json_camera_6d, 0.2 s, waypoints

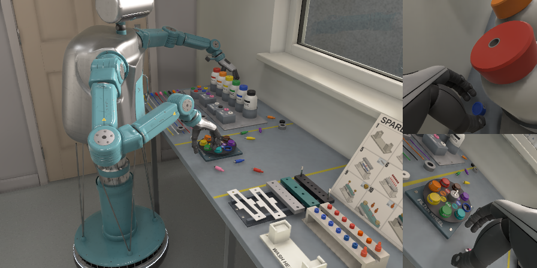R 13 50 1355, -1 90 44, 87 -21 45, 54, tips 15 12 125, 24 81 126, 6 82 125. L 155 -293 2134, -1 89 45, -94 -16 30, 39, tips 15 -20 124, 24 -73 125, 7 -74 125. Base. Camera 725, 1 -89 -45
{"right": {"position": [0.013, 0.050, 1.355], "rotation": [-0.498, -0.391, 0.774, 0.867, -0.209, 0.452], "gripper": 0.054, "thumb": [0.015, 0.012, 0.125], "index": [0.024, 0.081, 0.126], "middle": [0.006, 0.082, 0.125]}, "left": {"position": [0.155, -0.293, 2.134], "rotation": [-0.341, 0.419, -0.841, -0.940, -0.162, 0.301], "gripper": 0.039, "thumb": [0.015, -0.020, 0.124], "index": [0.024, -0.073, 0.125], "middle": [0.007, -0.074, 0.125]}, "base": [0.000, 0.000, 0.000]}

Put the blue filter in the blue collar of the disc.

{"right": {"position": [0.012, 0.049, 1.356], "rotation": [-0.498, -0.391, 0.774, 0.867, -0.209, 0.452], "gripper": 0.055, "thumb": [0.015, 0.012, 0.125], "index": [0.024, 0.081, 0.126], "middle": [0.006, 0.082, 0.125]}, "left": {"position": [0.155, -0.284, 2.142], "rotation": [-0.340, 0.421, -0.841, -0.940, -0.161, 0.300], "gripper": 0.026, "thumb": [0.015, -0.027, 0.124], "index": [0.024, -0.065, 0.125], "middle": [0.007, -0.068, 0.125]}, "base": [0.000, 0.000, 0.000]}
